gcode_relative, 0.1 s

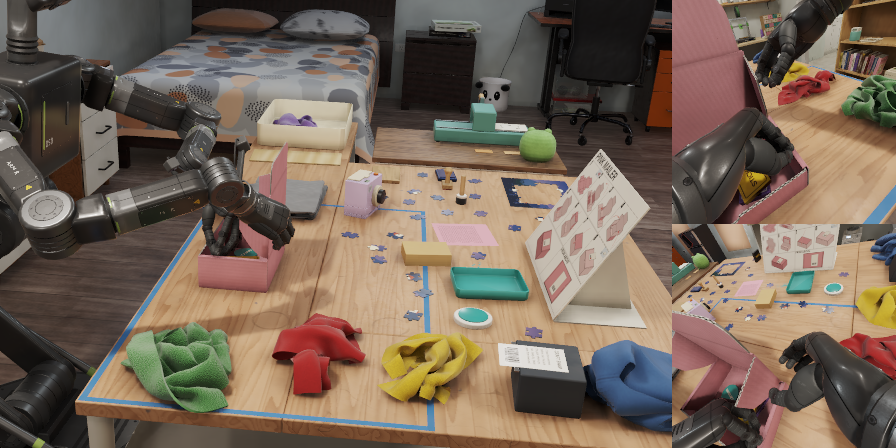R 596 -146 903, -24 69 -68, 97 12 -23, 41, tips 15 17 124, 20 73 125, 4 72 125, -13 73 122, -28 75 110. L 484 -113 826, 1 -52 -86, -96 22 -15, 0, tips 14 -40 123, 21 -49 125, 4 -49 125, -13 -51 122, -28 -53 109. Base. Camera 883 -1673 1523, -9 93 -37, 99 11 4

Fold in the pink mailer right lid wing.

T1 G91 G1 X1.1 Y-7.2 Z12.7 A-2.2 B-1.6 C-0.3 S37.3
T1 M100 (thumb) 0.9 1.2 0.0
T2 G91 G1 X-0.4 Y4.5 Z14.6 A0.0 B0.0 C0.0 S0.1
